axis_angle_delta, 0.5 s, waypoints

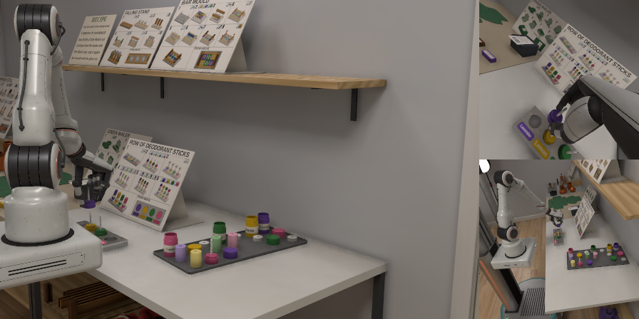R 359 444 118, -1 9 -100, 91 42 3, 20, tips 21 38 176, 21 94 178, 9 64 89, -15 61 79, -31 59 72. Base. Camera -337 -1416 626, 57 80 -19, 82 -58 1

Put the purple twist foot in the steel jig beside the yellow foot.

position: -2.1 3.0 -6.0; rotation: 0.97 0.06 -0.23 0.5; gripper: 0.5; thumb: 0.1 1.1 -0.3; index: 0.2 -1.1 -0.3; middle: 0.0 0.0 0.0; ring: 0.0 0.1 0.0; little: 0.1 0.0 0.0
base: 0.0 0.0 0.0
